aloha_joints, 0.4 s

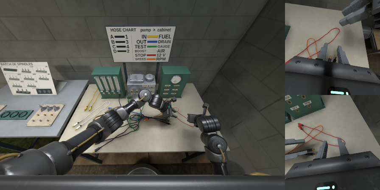R joints -6 14 0 134 -2 -90 17, 453 -342 141, 62 -18 -76, -18 -98 8, 33. L joints 46 -12 -50 61 -61 -26 25, 486 -235 118, -2 -74 -67, -99 9 -7, 31. Torso joints 874. Base. Head 0 48. Camera 129 -1 718, 67 0 -74, 0 -100 0
[0.803, -0.201, -0.878, 1.071, -1.062, -0.450, 0.433, 0.28, -0.107, 0.247, 0.006, 2.338, -0.040, -1.565, 0.299, 0.30, 0.874, 0.000, 0.000, 0.000, 0.001, 0.838]

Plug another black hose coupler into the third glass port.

[0.962, -0.215, -1.110, 0.836, -1.137, -0.267, 0.453, 0.28, -0.105, 0.245, 0.007, 2.342, -0.036, -1.571, 0.293, 0.30, 0.873, 0.000, 0.000, 0.000, 0.001, 0.838]
